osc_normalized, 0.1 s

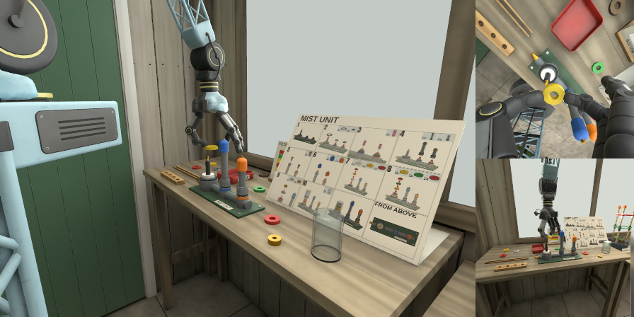R 563 -139 164, 0 -2 -100, 16 -99 2, 33, tips 0 -31 158, 30 94 176, 0 25 161, -30 95 176. Camera -216 -461 312, 93 28 -23, 28 -96 -1

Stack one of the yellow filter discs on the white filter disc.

[0.003, 0.024, -0.023, 0.000, 0.000, 0.000, 0.76, 0.000, 0.000, 0.000, 0.000, 0.000, 0.000, 0.000, 0.000, 0.000, 0.000, 0.000, 0.000]
